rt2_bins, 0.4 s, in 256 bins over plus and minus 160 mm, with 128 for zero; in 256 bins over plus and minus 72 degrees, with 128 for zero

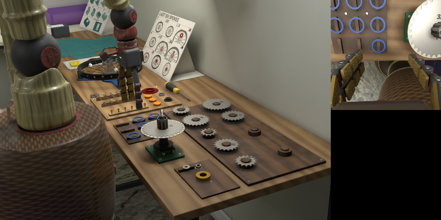R 320 168 958, 2 -2 -100, 11 -99 2, 87. Camera -1 -1190 1487, 28 88 -38, 94 -32 -6

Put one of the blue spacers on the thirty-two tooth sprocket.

0 125 138 70 128 129 127 157
